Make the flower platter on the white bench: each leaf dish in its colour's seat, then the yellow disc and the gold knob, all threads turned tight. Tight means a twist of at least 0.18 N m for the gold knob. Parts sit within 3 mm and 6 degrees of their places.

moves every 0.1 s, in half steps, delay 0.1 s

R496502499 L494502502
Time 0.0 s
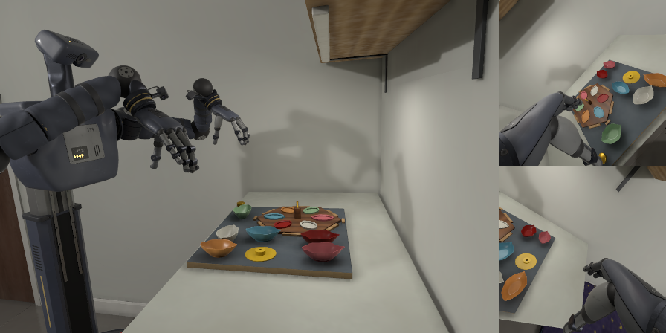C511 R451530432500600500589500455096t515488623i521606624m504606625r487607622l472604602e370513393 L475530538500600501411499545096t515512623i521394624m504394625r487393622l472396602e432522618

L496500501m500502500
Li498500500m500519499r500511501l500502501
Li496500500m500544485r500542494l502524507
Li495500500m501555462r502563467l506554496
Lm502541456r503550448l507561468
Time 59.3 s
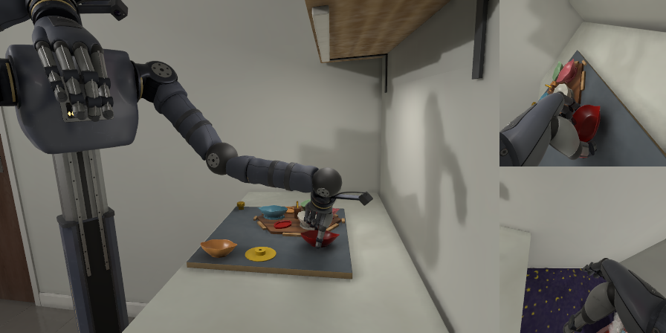C511 R441498365500600499564500423096t515488623i521606624m504606625r487607622l472604602e352480361 L541597470480598505477500403037t515490624i515418625m506457574r490460566l478461559e471535483

Li500505500
Lt500496500i500505500
Lt500498500i500503500
Lt501493499i501507499m500500498r500499498l501500499
Lt501489499i501511498m500500497r500500497l501499497
L491494505m500500497r500500497
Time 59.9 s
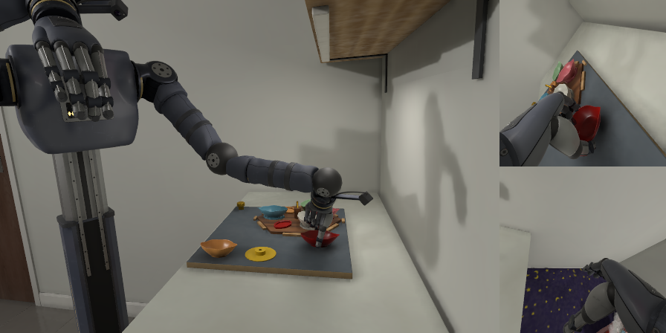C511 R441498365500600499564500423096t515488623i521606624m504606625r487607622l472604602e352480361 L541597470480598505477500403032t515487624i515423625m506456573r490460565l478461559e471535483

L493484504t500488499i501511499m500500497r500500497l501500497
L493468504m500500497r500500497l500500498
L493444504500502500500m500500497r500500497l500500498
L492428507500506500500
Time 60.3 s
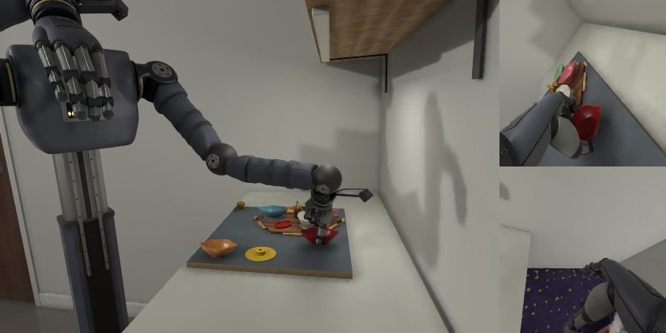C511 R441498365500600499564500423096t515488623i521606624m504606625r487607622l472604602e352480361 L541594470480598505477500403031t515486624i515424625m506456569r490460561l479460555e471536484

L489436512499516498500t501488499m500500497r500499497l500499498
L485456519500530500500
L478480530500546500500m500500497r500499498l500499498
L473494538500560500500
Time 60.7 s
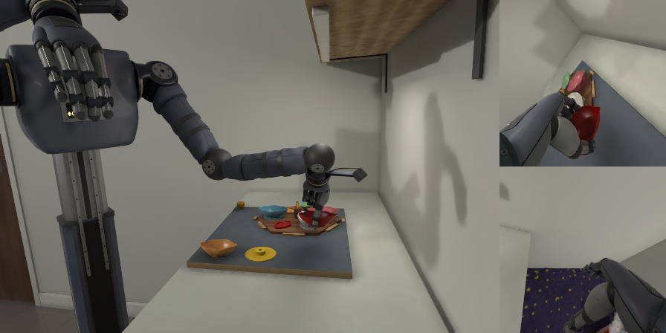C511 R441498365500600499564500423096t515488623i521606624m504606625r487607622l472604602e352480361 L540581472481598507465500406030t515486624i515424625m506456566r490459558l478459553e467541488

L468502544500572500500m500499498r500499499l500499498e463544579
L465502549500578500500e463538598
L462502552500580500500
L462502552500582500500m500499499r499499499
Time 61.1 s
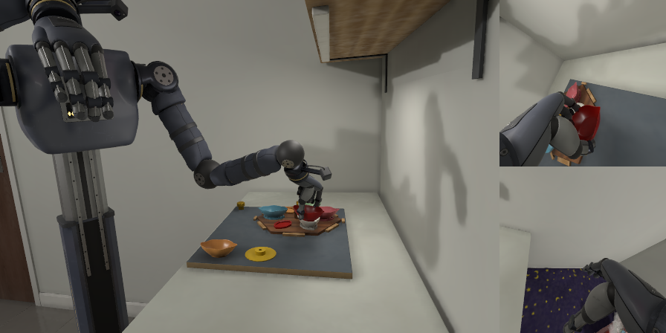C511 R441498365500600499564500423096t515488623i521606624m504606625r487607622l472604602e352480361 L534580481487598515424500435031t515486624i515424625m506456563r490458557l478458551e456552508

L464502552500582500500
L464502552500580500500
L463504554499580498500e473472624
L463504554499580498500
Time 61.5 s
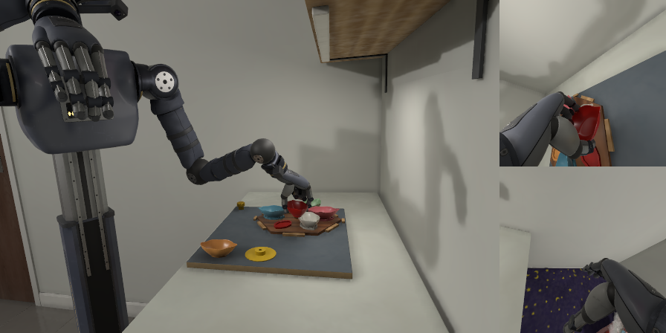C511 R441498365500600499564500423096t515488623i521606624m504606625r487607622l472604602e352480361 L528580491497598520402500482031t515486624i515424625m506455563r490458556l478458551e444554536

L463502554500580500500
L466502551498576501500
L472504543498564501500
L478508535500550500500
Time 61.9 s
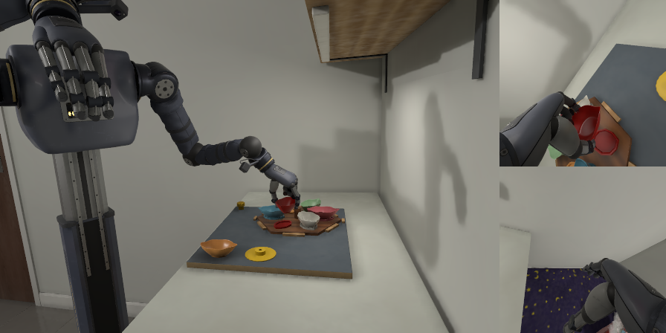C511 R441498365500600499564500423096t515488623i521606624m504606625r487607622l472604602e352480361 L522580501509598519408501540031t515486624i515424625m506455563r490458556l478458551e436541565

L484524522500532500500
L490540514498518501500
L494544506498508501500
L494538502
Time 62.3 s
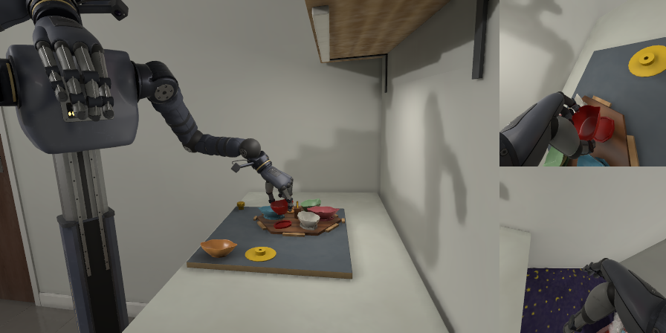C511 R441498365500600499564500423096t515488623i521606624m504606625r487607622l472604602e352480361 L518585507515598515427501568031t515486624i515424625m506455563r490458556l478458551e434531576

L496522499
hold
hold
hold
L496510501
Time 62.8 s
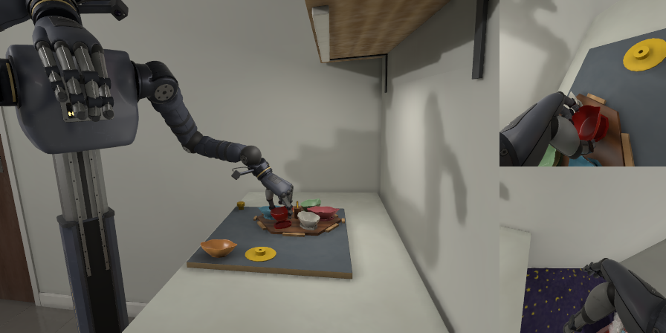C511 R441498365500600499564500423096t515488623i521606624m504606625r487607622l472604602e352480361 L518590507515598514427501569031t515486624i515424625m506455563r490458556l478458551e433532575

L496520501
L496524501
L498522501
L498514501
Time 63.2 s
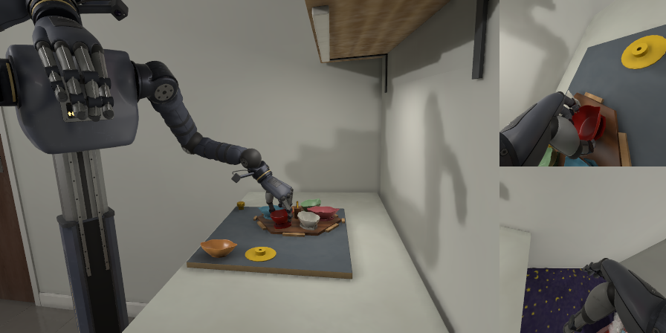C511 R441498365500600499564500423096t515488623i521606624m504606625r487607622l472604602e352480361 L518593507515598514427501569031t515486624i515424625m506455563r490458556l478458551e433533574

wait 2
Lt501491499i501509499
Lt500497500i500503500
Lt500501500i500499500
Lt500502500i500498500
Lt500503500i500497500
Lt500504500i500496500
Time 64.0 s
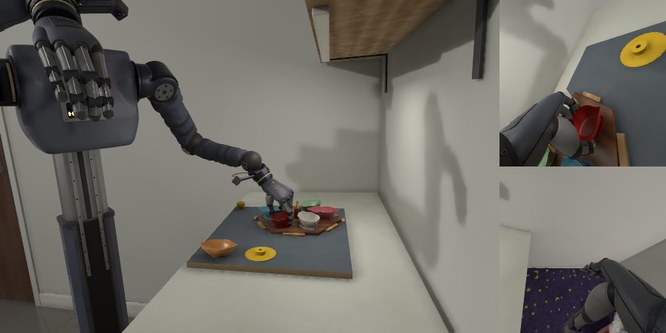C511 R441498365500600499564500423096t515488623i521606624m504606625r487607622l472604602e352480361 L518594507515598514427501569034t515487624i515422625m506455563r490458556l478458551e433534574

Lt500512500i500487500m500501505r500500503l500502504
Lt500513500i500485500m500502507r500501504l500501503
Lm500502507r500500505l501502506
Lm500500506r500500504l501500503
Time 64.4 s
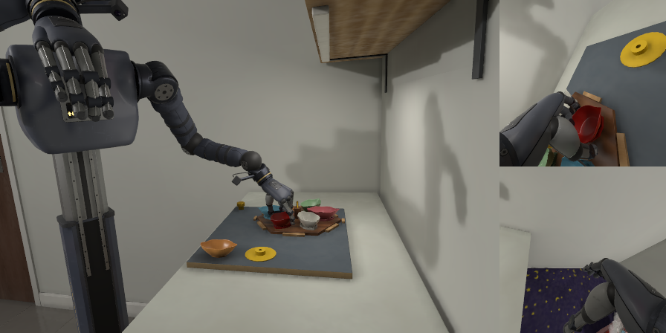C511 R441498365500600499564500423096t515488623i521606624m504606625r487607622l472604602e352480361 L518594507515598514427501569046t515495624i515412626m506455565r490458558l478459553e433534574

Lm500500505r500500503l500500503
Lr500500502l500500502
L496500501r500500502
L496488501
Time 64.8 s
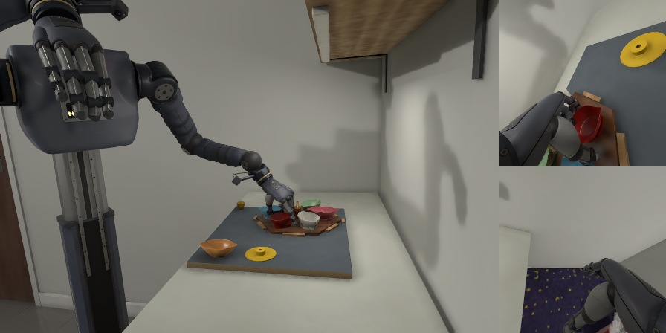C511 R441498365500600499564500423096t515488623i521606624m504606625r487607622l472604602e352480361 L518594507515598514427501569057t515503624i515405625m506457574r490458563l478460557e433534574

L496472501500502500500r500501501l501500501
L490456495500504500500r500501501
L481450487500510500500
L461464471499522503500r500501501l500501501
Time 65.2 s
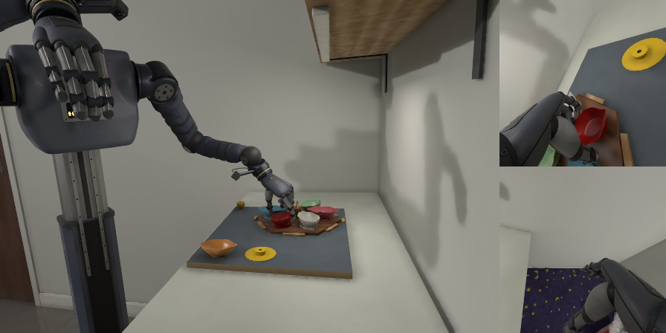C511 R441498365500600499564500423096t515488623i521606624m504606625r487607622l472604602e352480361 L518589507515598514428501570057t515503624i515405625m506457574r490459565l479460559e434532575

L440484452497534503500
L420496435497544505500
L408500425497552505500
L403502422497556505500
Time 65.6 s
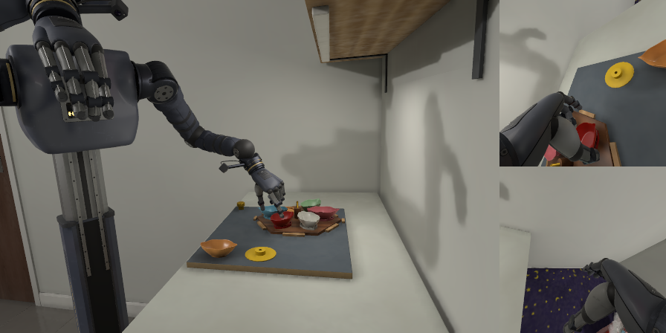C511 R441498365500600499564500423096t515488623i521606624m504606625r487607622l472604602e352480361 L507584497516598510446500584057t515503624i515405625m506457574r490460566l478461560e436527579

L403502422497556505500
L404502420498556507500
L404502420498556507500
L410502424500554506500e583524437
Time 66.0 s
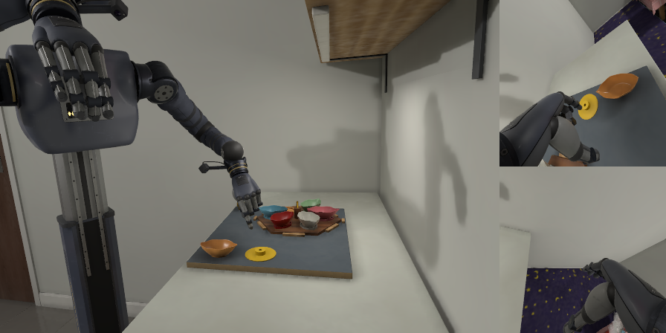C511 R441498365500600499564500423096t515488623i521606624m504606625r487607622l472604602e352480361 L487584479515599502484500599057t515503624i515405625m506457574r490460566l478461560e447523578

L417502432500548506500e569536429
L437506447499538504500
L455514466499526503500
L478524484
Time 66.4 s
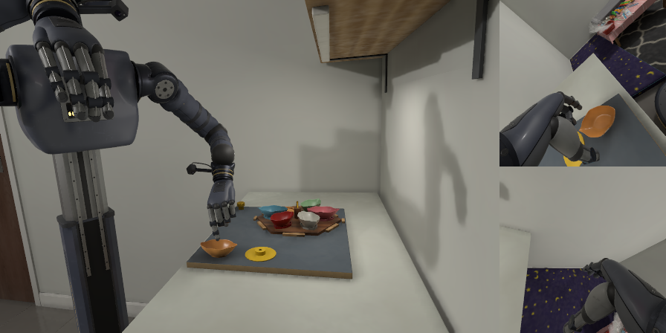C511 R441498365500600499564500423096t515488623i521606624m504606625r487607622l472604602e352480361 L470584464511599498518500598057t515503624i515405625m506457574r490460566l478461560e458527570

L491530497500504500500
L496522501
hold
hold
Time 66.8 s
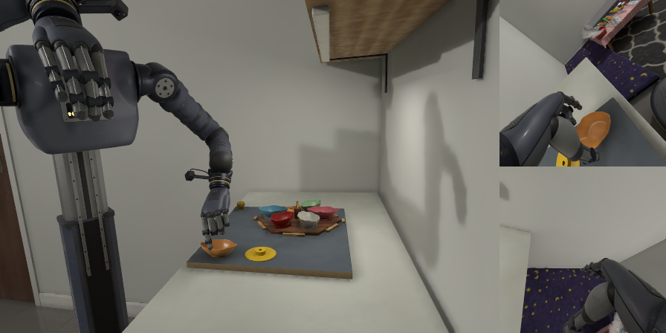C511 R441498365500600499564500423096t515488623i521606624m504606625r487607622l472604602e352480361 L467589462511599498524500597057t515503624i515405625m506457574r490460566l478461560e459529567

hold
L500516506t500494500i500505500
L501532508
L499540511499500503500t500494500i500505500
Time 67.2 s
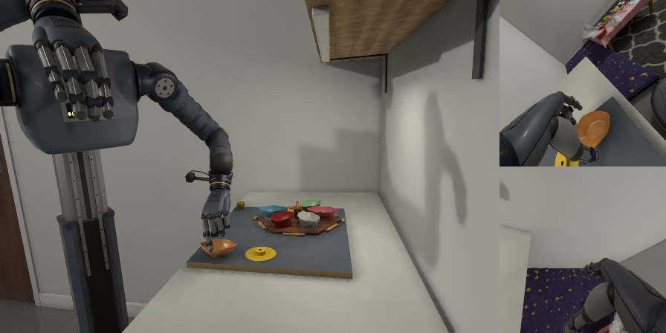C511 R441498365500600499564500423096t515488623i521606624m504606625r487607622l472604602e352480361 L468590462511599498524500597055t515501624i515406625m506457574r490460566l478461560e458529567

L501536508t500494500i500505500
L500524506t500494500i500505500
Lt500494500i500505500
Lt500495500i500505500
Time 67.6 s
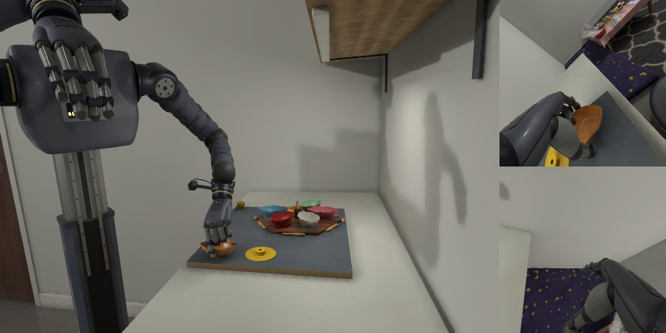C511 R441498365500600499564500423096t515488623i521606624m504606625r487607622l472604602e352480361 L468597463509600497524500597043t515493624i515413625m506457574r490460566l478461560e458530567

Lt500495500i500505500
Lt500496500i500505500
Lt500496500i500505500
Lt500496500i500505500
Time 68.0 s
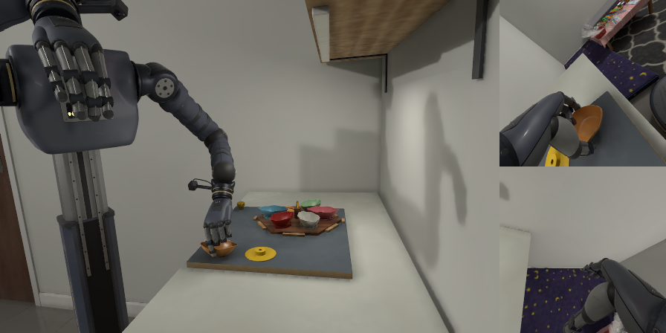C511 R441498365500600499564500423096t515488623i521606624m504606625r487607622l472604602e352480361 L468597463509600497524501597034t515487624i515420625m506457574r490460566l478461560e458530567

Lt500499500i500502500
Lt501495500i501505500m500500499r500500499l501499499
Lt501490499i501510499m500500497r500500497l501500497
Lt501489499i501511499l501500497
L497498503t501487499i501512499m500500497r500500497l501500497
L497486503m500500497r500500497l501499497
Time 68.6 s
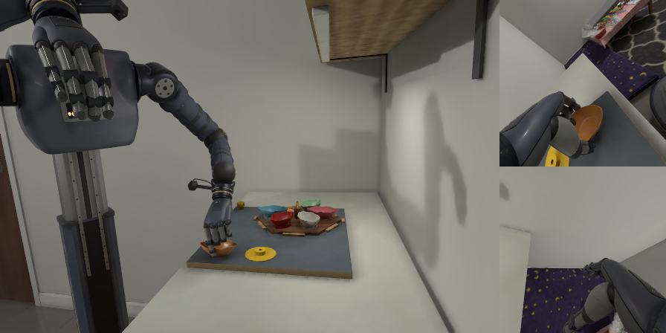C511 R441498365500600499564500423096t515488623i521606624m504606625r487607622l472604602e352480361 L468597463509600497524501597031t515485624i515422625m506457571r490460563l479461557e458530567

L497466503m500500497
L497436505m500500497r500500497l500500498
L501414510502496499500i500512498m500500497l500500498e528482495
L512418525502484499500m500500497r500499497l500500498e515478508
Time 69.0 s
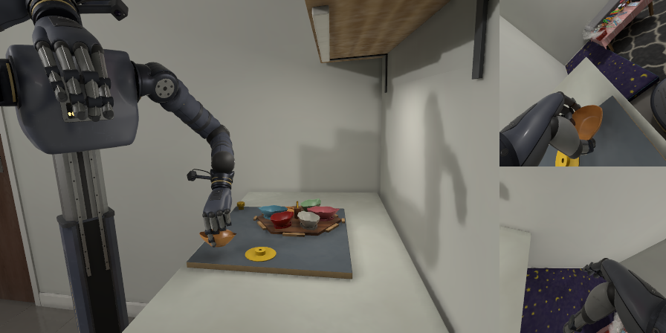C511 R441498365500600499564500423096t515488623i521606624m504606625r487607622l472604602e352480361 L468587463510599497524501597031t515485624i516422626m506456567r490460560l479460554e460527568

L525438544500470500500e497478522
L544468570500450500500m500499497r500499498l500499499e463486535
L560490588500434500500e430504536
L571502601500424500500e410520527
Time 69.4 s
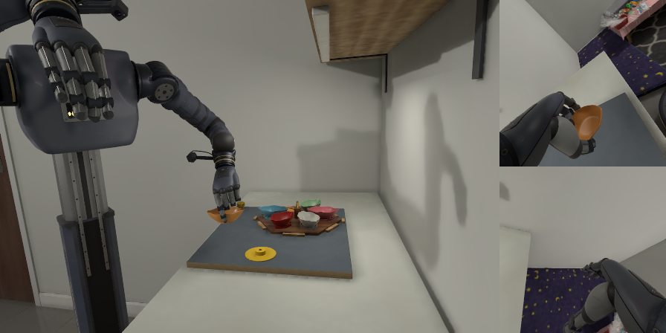C511 R441498365500600499564500423096t515488623i521606624m504606625r487607622l472604602e352480361 L474575471510599500503500600031t515485624i515423625m506456565r490459557l479460552e455520577

L575504608500420500500t500488499i502511499m500499499r500499499l500499499e407532511
L576504612500418500500
L578506609502418499500
L578506609502418499500r499498499
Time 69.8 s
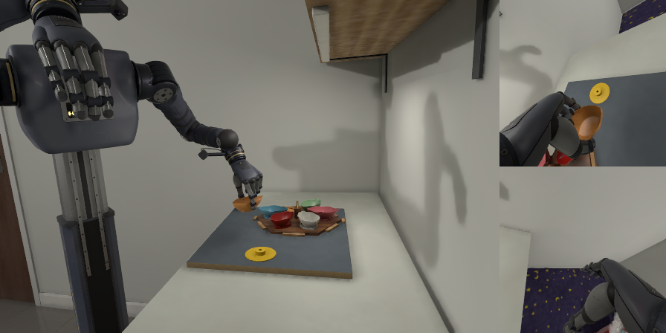C511 R441498365500600499564500423096t515488623i521606624m504606625r487607622l472604602e352480361 L492575497508600505442500582031t515485624i516423625m506455563r490458556l478459551e431521584

L578506609500418500500
L578506609500418500500
L579506609502418499500
L579506607502418499500
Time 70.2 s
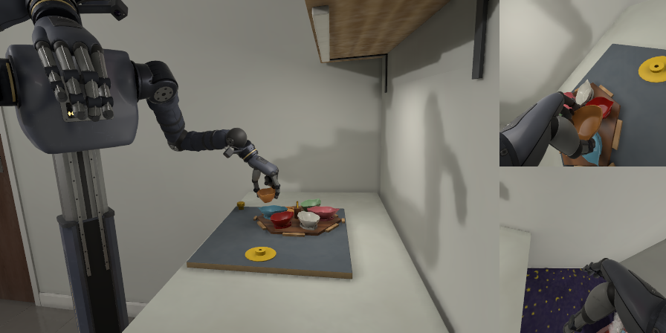C511 R441498365500600499564500423096t515488623i521606624m504606625r487607622l472604602e352480361 L509575520503600509406500535031t515485624i516423625m506455563r490457556l478458551e419530578

L575506602500420500500
L564510587500432500500
L549520568502448499500e565530460
L529544543502468499500
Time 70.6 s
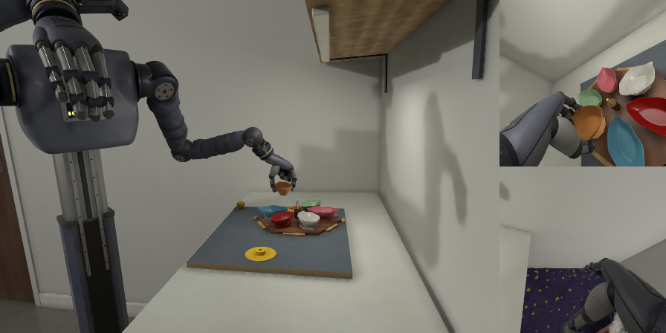C511 R441498365500600499564500423096t515488623i521606624m504606625r487607622l472604602e352480361 L524576540498600510401499483031t515485624i516423625m506455563r490457556l478458551e424540569

L513566521500482500500
L502566506
L498548501
L497526499
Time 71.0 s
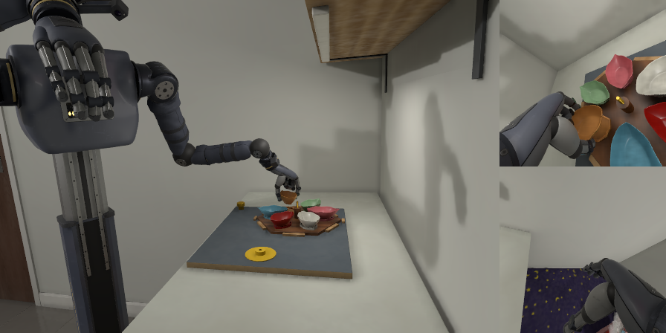C511 R441498365500600499564500423096t515488623i521606624m504606625r487607622l472604602e352480361 L527588544496599509404499471031t515485624i516423625m506455563r490457556l478458551e426543564

hold
hold
hold
L496512501
L496522501
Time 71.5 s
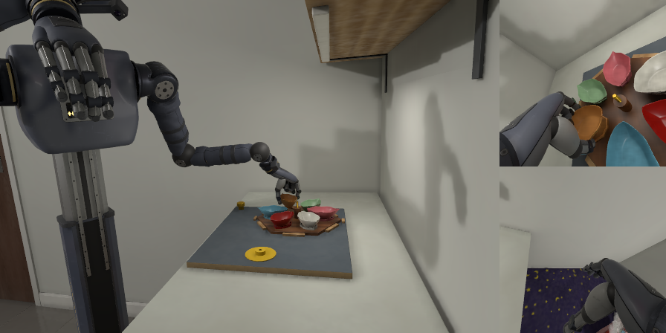C511 R441498365500600499564500423096t515488623i521606624m504606625r487607622l472604602e352480361 L527590544497599510404500472031t515485624i516423625m506455563r490457556l478458551e426544563

L496526501500498500500
L496522501
L496514501
hold
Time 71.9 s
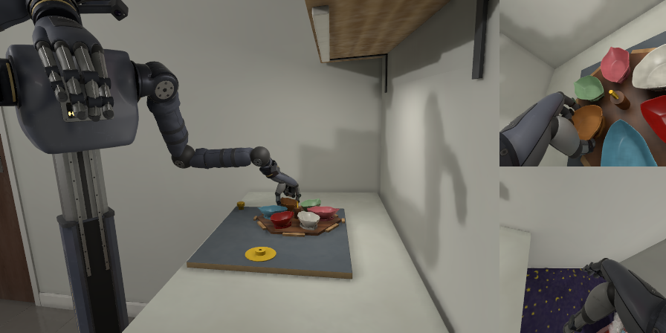C511 R441498365500600499564500423096t515488623i521606624m504606625r487607622l472604602e352480361 L527594544496599510404499471031t515485624i516423625m506455563r490457556l478458551e426545562

Lt502488499
hold
hold
hold
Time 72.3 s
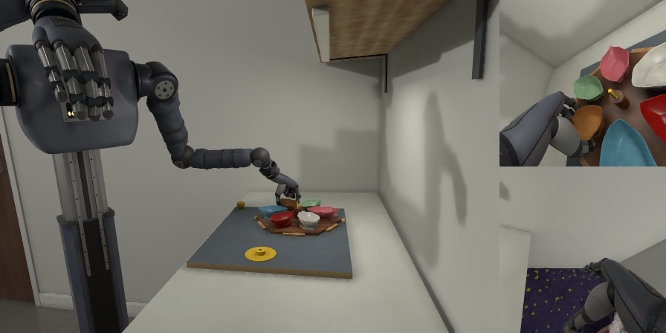C511 R441498365500600499564500423096t515488623i521606624m504606625r487607622l472604602e352480361 L527594544497599510404500471031t515485624i516423625m506455563r490457556l478458551e425545562

Lt500494500i500506500
Lt499500500i500501500
Lt500501500i500499500
Lt500502500i500498500
Lt500503500i500497500
Lt500508500i500492500m500501503r500501502l500501501
Lt500511500i500489500m500501506r501504504l501503503
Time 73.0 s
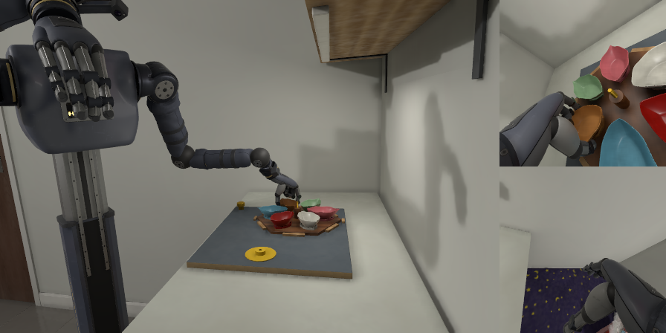C511 R441498365500600499564500423096t515488623i521606624m504606625r487607622l472604602e352480361 L527595544496599510404500471037t515489624i515419625m506455563r490457556l478458551e425545562

Lt500508500r500501505l501502505
Lm500500506r500501503
Lm500500505r500499504l500500502
L498494501m500501505r500499503l500500502
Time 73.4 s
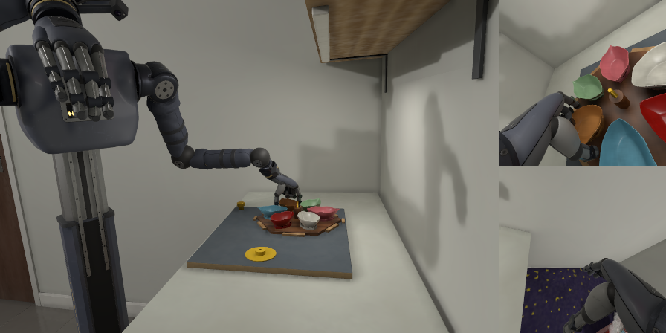C511 R441498365500600499564500423096t515488623i521606624m504606625r487607622l472604602e352480361 L527595544496599510404499471050t515498624i515409625m506456569r490459561l479461555e425545562

L498480501r500499503
L494458500r500500502l501500502
L489436499497500499500
L476428497493500498500r500501501l500500502e514492510
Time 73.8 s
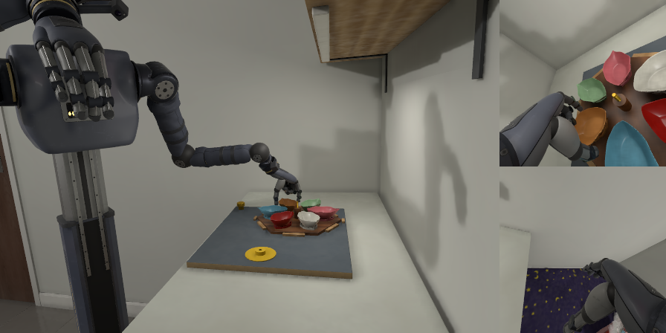C511 R441498365500600499564500423096t515488623i521606624m504606625r487607622l472604602e352480361 L526588544497599510404500471050t515498624i515409625m506457574r490458564l479461558e426544563

L457434491489500497500r500501501e495494510
L450450489488500495500l500500501
L457466491489500497500r500501501
L473482494
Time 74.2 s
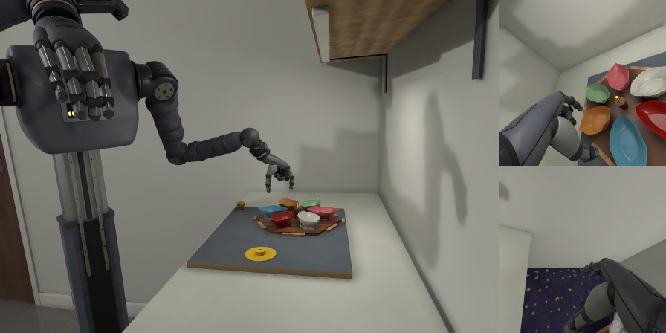C511 R441498365500600499564500423096t515488623i521606624m504606625r487607622l472604602e352480361 L519575542500600503404500471050t515498624i515409625m506457574r490459565l478461559e420542566

L489494499496500499500
L496502501
hold
hold
